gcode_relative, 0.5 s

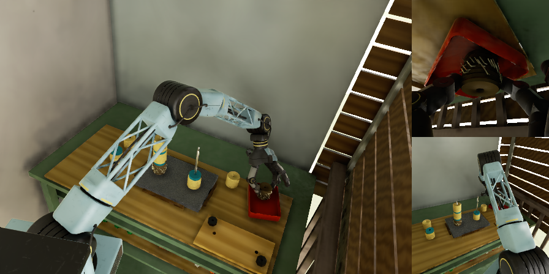R 594 -594 74, -44 -30 -85, 56 -83 0, 50, tips 0 -38 176, 30 95 176, 0 35 178, -30 95 176. Camera -344 -345 1062, 77 3 -64, 13 -98 12

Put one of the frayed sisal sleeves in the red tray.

G91 G1 X0.3 Y0.0 Z-6.5 A0.0 B0.0 C0.0 S53.4
M100 (thumb) 0.0 -17.7 3.9
M100 (middle) 0.0 25.1 7.0
M100 (ring) 0.0 0.4 0.5
